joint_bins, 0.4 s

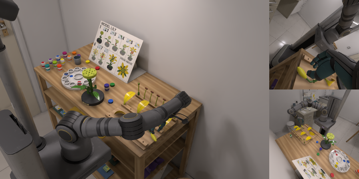R joints 65 73 72 74 -43 111 -154, 404 -169 85, 1 15 -99, -92 40 5, 18, tips 12 24 104, 18 55 105, 3 54 106. Torso joints 591. Base. Camera -238 -669 1022, 54 55 -64, 71 -70 0

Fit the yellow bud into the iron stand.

129 137 121 136 120 109 124 103 128 123 128 128 132 128 128 133 128 128 128 128 128
